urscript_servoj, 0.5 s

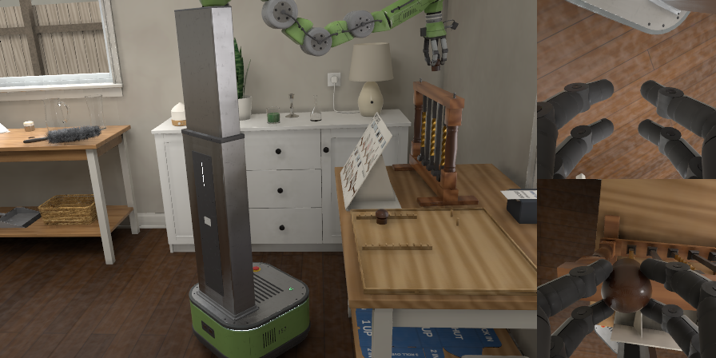R joints 29 50 45 19 128 139 -136, 621 -493 1215, 10 -4 -99, -58 -82 -2, 21, tips 19 -18 146, 18 19 146, -18 19 146, -18 -18 146. L joints 49 -15 1 56 144 68 144, 75 287 606, -36 -2 -93, -88 -33 34, 20, tips 18 18 146, 18 -18 146, -18 -18 146, -18 18 146. Torso joints 841. Base. Camera -1099 -1551 1402, 60 74 -31, 77 -64 -5
servoj([0.5043, 0.8809, 0.7865, 0.3351, 2.2267, 2.4213, -2.3779]) # right
rq_move(213) # right
set_thumb([0.019, -0.018, 0.146]) # right
set_index([0.018, 0.019, 0.146]) # right
set_middle([-0.018, 0.019, 0.146]) # right
set_ring([-0.018, -0.018, 0.146]) # right
servoj([0.8511, -0.2645, 0.0157, 0.9755, 2.5109, 1.1822, 2.5064]) # left
rq_move(214) # left
set_thumb([0.018, 0.018, 0.146]) # left
set_index([0.018, -0.018, 0.146]) # left
set_middle([-0.018, -0.018, 0.146]) # left
set_ring([-0.018, 0.018, 0.146]) # left
set_torso([0.841])
set_base([0.000, 0.000, 0.0000])

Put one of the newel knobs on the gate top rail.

servoj([0.3904, 0.9348, 0.7772, 0.2063, 2.1925, 2.4611, -2.5234]) # right
rq_move(243) # right
set_thumb([0.018, -0.015, 0.145]) # right
set_index([0.018, 0.014, 0.145]) # right
set_middle([-0.018, 0.013, 0.145]) # right
set_ring([-0.018, -0.013, 0.145]) # right
servoj([0.8515, -0.2666, 0.0162, 0.9778, 2.5111, 1.1820, 2.5060]) # left
set_middle([-0.018, -0.019, 0.147]) # left
set_ring([-0.018, 0.019, 0.147]) # left
set_base([0.000, 0.000, 0.0001])
